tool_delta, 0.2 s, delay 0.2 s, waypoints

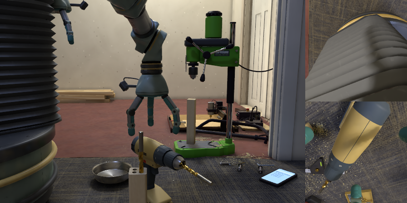R -1 197 763, 1 100 -2, 82 0 57, 119, tips 0 -67 146, 58 34 146, -58 34 147. L -318 -58 965, 0 100 0, 71 0 -70, 142, tips 0 82 147, 71 -41 147, -71 -41 147. Camera 458, 0 16 99, 100 1 0

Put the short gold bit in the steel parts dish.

R478497501500501500474t500512500i488493500m511494500 L500500500500500500500
